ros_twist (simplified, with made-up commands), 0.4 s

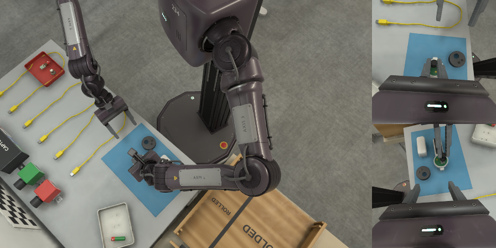R 403 75 943, -12 63 -77, 98 19 0, 73. L 417 197 917, 15 -61 -78, -97 -25 0, 15. Base. Camera 411 540 2033, -19 -31 -93, -86 51 1

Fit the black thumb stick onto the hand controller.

right_twist: {linear: {x: 0.000, y: 0.000, z: 0.000}, angular: {x: 0.00, y: 0.00, z: 0.00}}
right_gripper: {position: 0.073}
left_twist: {linear: {x: 0.000, y: 0.000, z: -0.034}, angular: {x: 0.00, y: 0.00, z: 0.00}}
left_gripper: {position: 0.000}
cmd_vel: {linear: {x: 0.000, y: 0.000}, angular: {z: 0.000}}
